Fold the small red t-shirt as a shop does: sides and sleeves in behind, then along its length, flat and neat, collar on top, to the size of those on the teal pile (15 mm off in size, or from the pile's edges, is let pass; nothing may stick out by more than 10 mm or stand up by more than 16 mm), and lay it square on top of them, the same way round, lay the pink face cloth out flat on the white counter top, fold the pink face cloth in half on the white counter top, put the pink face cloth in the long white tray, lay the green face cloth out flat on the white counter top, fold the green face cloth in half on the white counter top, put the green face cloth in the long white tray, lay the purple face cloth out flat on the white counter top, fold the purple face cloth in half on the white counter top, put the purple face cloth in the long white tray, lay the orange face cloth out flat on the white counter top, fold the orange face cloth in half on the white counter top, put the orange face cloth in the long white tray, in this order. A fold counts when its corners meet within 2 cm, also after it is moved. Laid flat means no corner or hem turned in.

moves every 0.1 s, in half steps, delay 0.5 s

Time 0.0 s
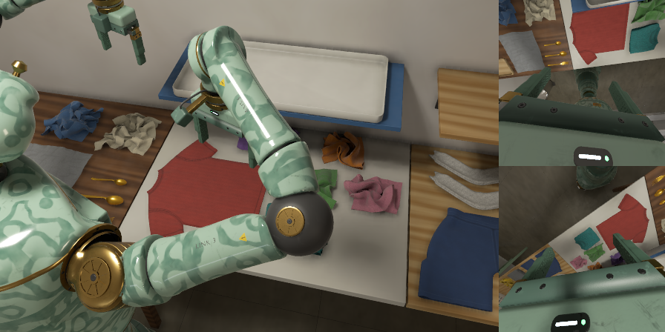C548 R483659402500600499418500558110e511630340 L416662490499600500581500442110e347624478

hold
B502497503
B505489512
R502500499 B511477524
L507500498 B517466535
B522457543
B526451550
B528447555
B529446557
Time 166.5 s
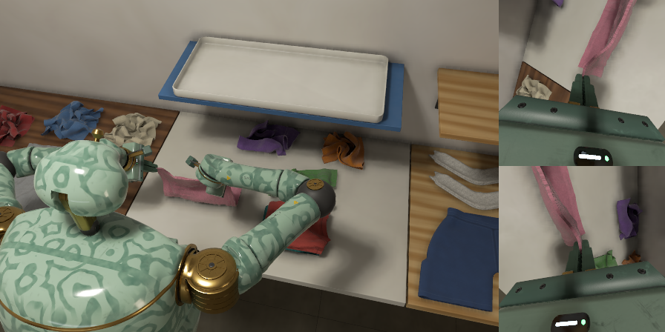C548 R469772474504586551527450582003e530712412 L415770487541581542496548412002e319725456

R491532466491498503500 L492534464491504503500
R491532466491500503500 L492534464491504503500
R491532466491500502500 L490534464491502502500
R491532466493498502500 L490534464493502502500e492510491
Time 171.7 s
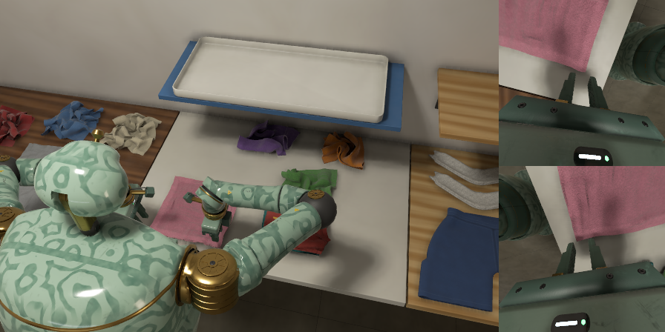C548 R464791443495600504525497597027e530718411 L407791457519598504477508403025e326728458

R523510582 L530512582498500508500
R522512582499500498500 L528514581499500510500
R521514577 L527516579499500510500
R518516572499500498500 L526518573500500508500
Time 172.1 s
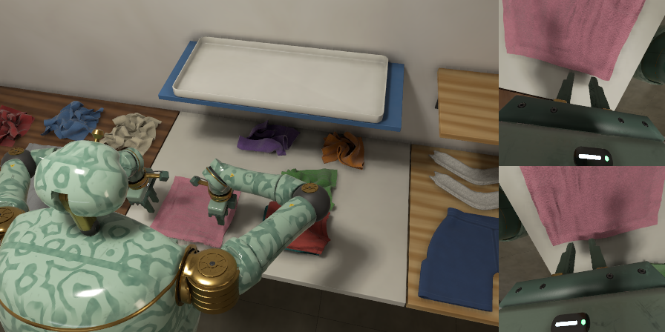C548 R468791459497600502525499597030e525717416 L413791473513599503476506403029e337726462

R518518566 L522518567500500506500
R515518561501500498500 L518518560500500506500
R514518550501500498500 L514518550501500504500
R508510529 L508512529501500502500
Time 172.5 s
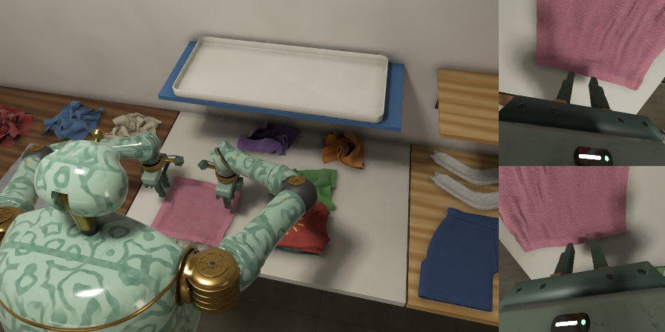C548 R473794476498600501525500597030e516718423 L420794490506600501475502403029e352727465

hold
hold
L498500499502500501500
R500500500 L500500500
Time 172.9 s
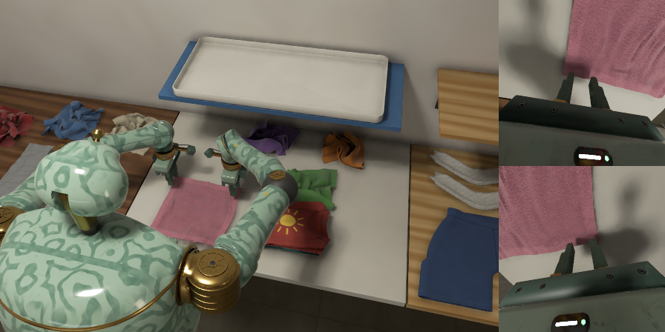C548 R476798490499600500525501597030e505721428 L424798504501600499475499403029e367728464

hold
hold
hold
hold
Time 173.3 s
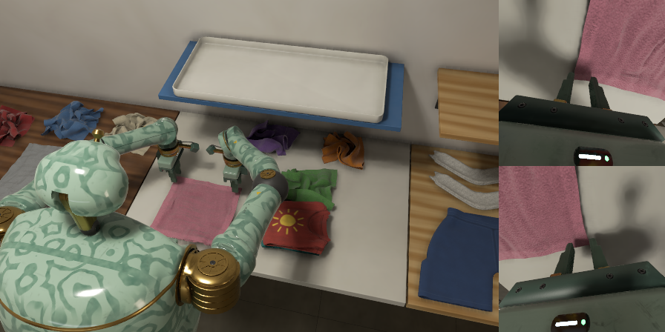C548 R477799493500600500525500597030e504721429 L425799507500600500475500403029e369729463

R501504498500500500504 L500502500500500500505
R501508498 L500506500
R501512496498500499500 L500510500
R501514496 L500512500498500501500
R499516498 L500514500
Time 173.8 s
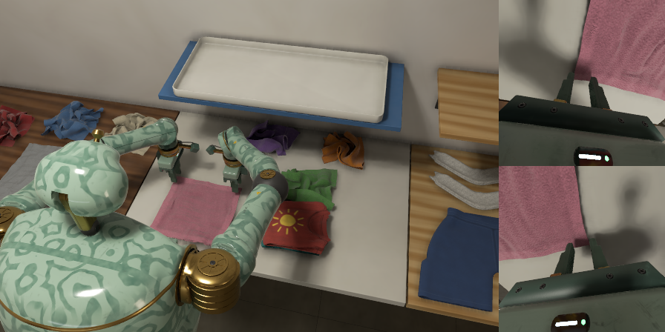C548 R477799493500600500525500597030e504721429 L425799507500600500475500403029e369729463

R499516498 L501516498
R500516500 L501516498
R500514500498500499500 L500512500500500500500
L500506500
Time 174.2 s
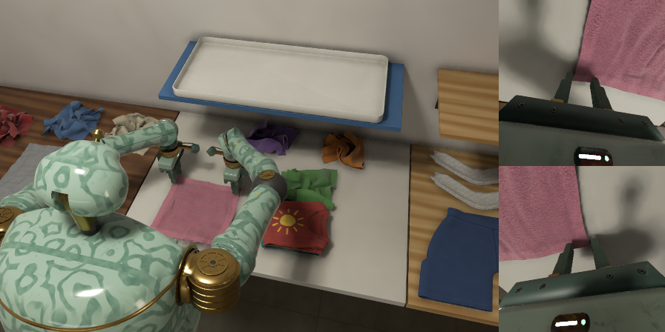C548 R477801492500600499525501597034e503722429 L425801507500600499475499403034e370730463

hold
hold
R499500498499500502497 L499502498498500499497
R499500496499500502490 L499502496498500499490
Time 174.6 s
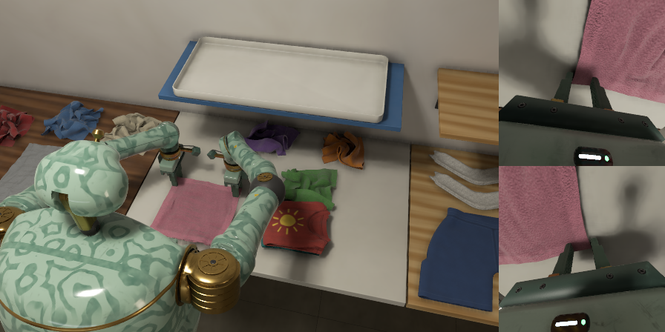C548 R477805492500600499525501597034e501725429 L425804507499600499475499403034e372731462

R498502493498500501500 L498504493498500501490
R498500493498500499497 L498502491498500501496
R498500493498500499500 L498502491
R500500494498500501493 L498502493498500501493
R500500494 L498502493
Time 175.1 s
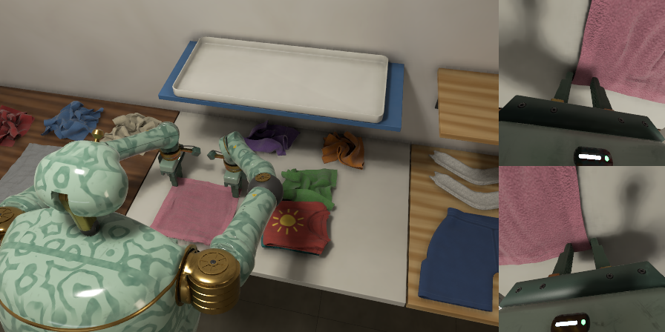C548 R477805492499600498525502597024e501725429 L425804507500600498475498403025e373731462

R500502494498500501496 L498502493498500501496
R498500493 L498502491496500499500
R498500493498500499497 L498502493496500499497
R498500493498500499500 L498502493498500501500
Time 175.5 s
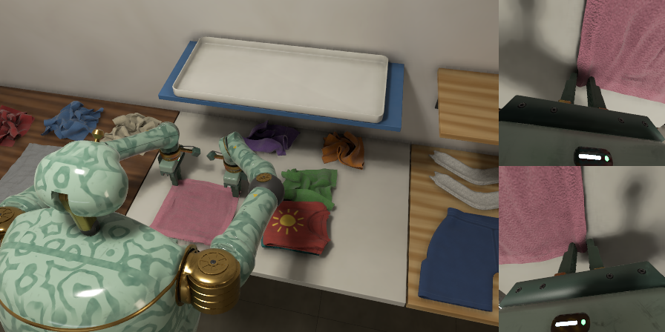C548 R477805491499600496525504597014e501725429 L425804506499600497475497403014e372731462

R498500493498500501500 L498502493
R497500495498500501500 L498502493
hold
R498500499500500500496 L499502498498500499490
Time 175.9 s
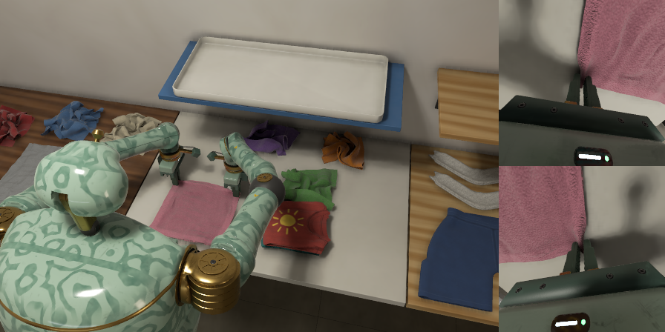C548 R477805490498600495525505597005e502724429 L425804505499600495475494403005e372731462

R500500500
hold
hold
hold
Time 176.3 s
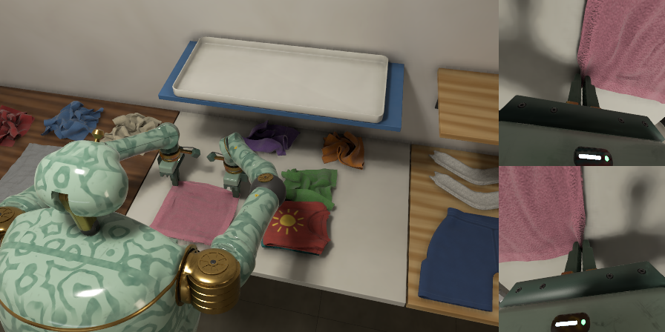C548 R476805489498600493525507597005e502724429 L425804504498600494475494403005e372731462

hold
hold
R499486496502500499500 L497488495504500499500
R497474491504500499500 L497474491507500498500
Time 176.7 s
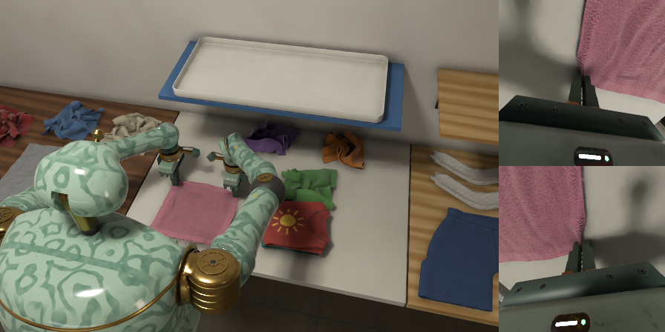C548 R476805489498600493525507597004e502725429 L424804504499600493475493403005e372731462

R496464484508500500500 L494464486509500498500
R495460482508502500500 L493460481509500498500
R495460475509502498500 L492460477511500499500e455474512
R490462470509500498500 L492460472511500497500
R490464464508500500500 L489460467509500497500
R489464459508500500500 L487464461509500497500
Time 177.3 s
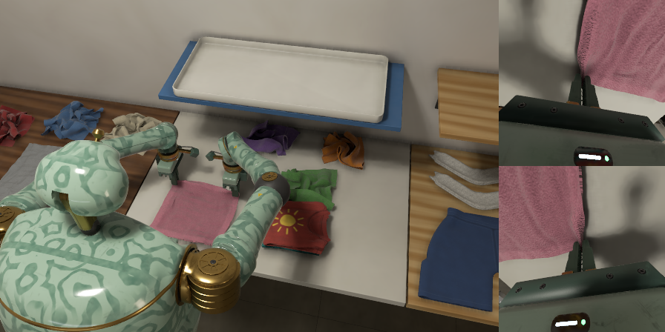C548 R476801487498600497525504597004e507722427 L424800502499600497475497403005e366730464

R487468454509500498500 L485468454511500497500
R486474450511500499500 L484472449513500498500
R483480447511500499500 L483478447513500498500
R483486445510500501500 L483484445511500497500
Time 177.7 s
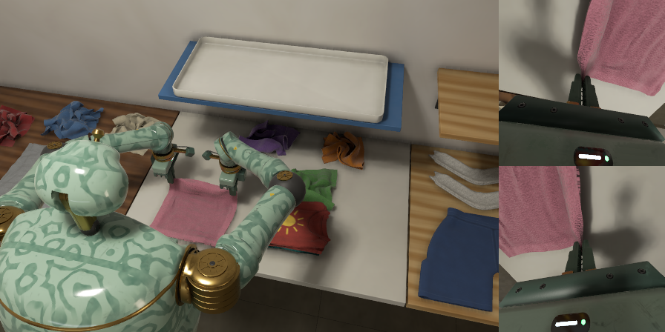C548 R474793481499600503525497597004e516717423 L422792496501600505475505403005e355725465

R484492443511502499500 L482492442511500497500
R484500443511502499500 L481498444513500498500
R483508445511500499500 L483506447513500498500
R484514447508500500500 L484514449511500497500
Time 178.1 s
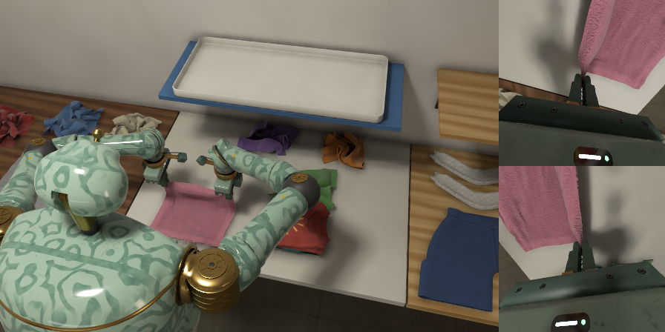C548 R471787471499599511525490596004e524713418 L419786486503599514476515404005e346721466

R485520452508500500500 L485520452511500497500
R485524458509500498500 L486526456513500498500
R490528464511500499500 L488528463513500498500
R491532468511500499500 L488532469511500497500
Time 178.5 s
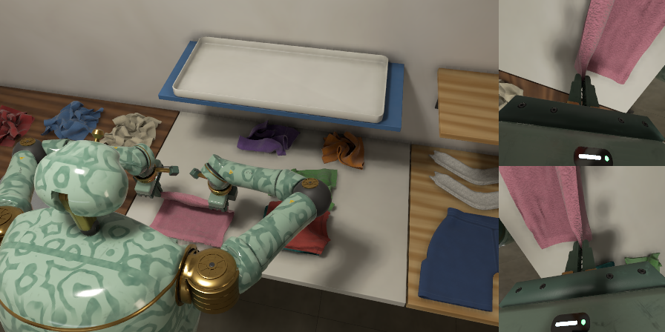C548 R467787459499598518526483595004e528714413 L415786474506597523476523406005e340721465

R493534475508500500500 L491532474509500497500
R494534479508500500500 L494532479511500497500
R496532484509502498500 L494532484511500499500
R497528489509502498500 L495530488509500498500
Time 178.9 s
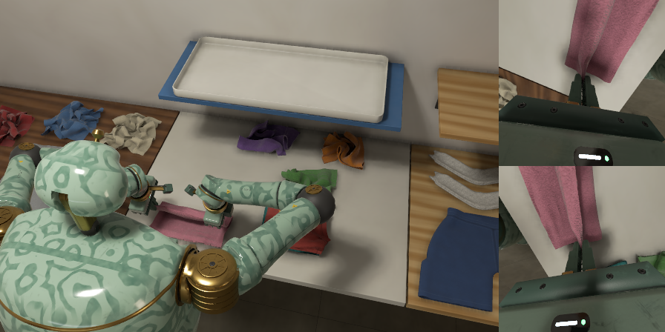C548 R465791450499597524526477594004e530717411 L412791465508595531476532408004e338725463

R497518495504500499500 L497518495
hold
L500500500
hold
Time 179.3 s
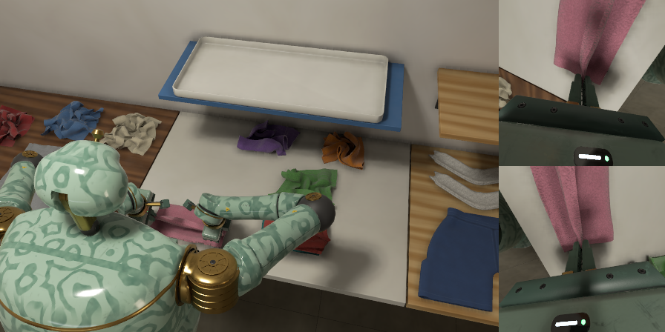C548 R463798446500595530526471592004e530723409 L410798461509592538477539411004e338731461

hold
hold
R502498499
hold
R502500501
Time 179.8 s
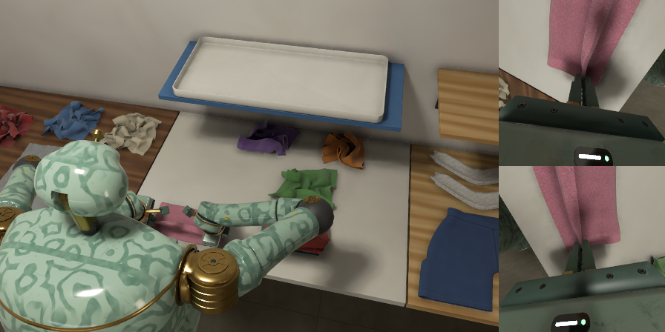C548 R463801445500595532526469592004e529725409 L410800460510592539477540411004e337733460

R500500500
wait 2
R498498491496500501514 L498500491496500501513
R496498484490500499518 L496500484489500503518
R495496482486500498500 L495498482482500505500
